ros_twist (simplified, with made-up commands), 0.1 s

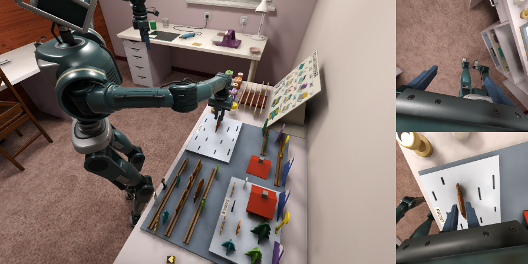R 563 -212 958, 0 0 -100, 70 -72 1, 19. L 339 243 1201, 0 0 -100, 0 -100 0, 110. Base. Camera 161 -849 1601, 29 64 -71, 91 -40 0

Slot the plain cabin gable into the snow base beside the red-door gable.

right_twist: {linear: {x: -0.036, y: -0.038, z: 0.113}, angular: {x: 0.00, y: 0.00, z: 0.00}}
right_gripper: {position: 0.019}
left_twist: {linear: {x: 0.000, y: 0.000, z: 0.000}, angular: {x: 0.00, y: 0.00, z: 0.00}}
left_gripper: {position: 0.110}
cmd_vel: {linear: {x: 0.000, y: 0.000}, angular: {z: 0.00}}
